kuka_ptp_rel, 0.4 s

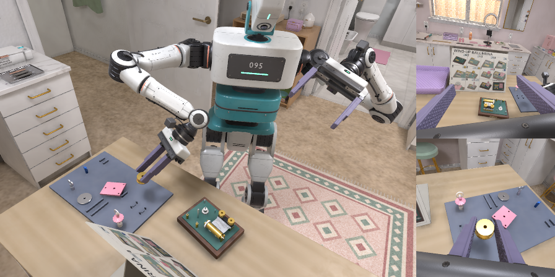R joints 100 43 -116 117 -128 104 133, 492 -349 916, 39 -66 -64, -86 -52 1, 37. L joints 50 57 -12 139 -105 68 44, 450 132 1192, 72 -63 -30, -56 -78 29, 128. Torso joints 332. Base. Camera 1086 -131 1562, -78 -2 -62, -7 100 6

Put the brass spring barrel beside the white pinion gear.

R: PTP_REL {A1 -2.32, A2 -13.37, A3 4.33, A4 -7.80, A5 0.92, A6 -0.68, A7 -3.01}
R: GRIP(31.4)
L: PTP_REL {A1 0.05, A2 0.00, A3 -0.01, A4 0.01, A5 0.02, A6 0.03, A7 0.03}
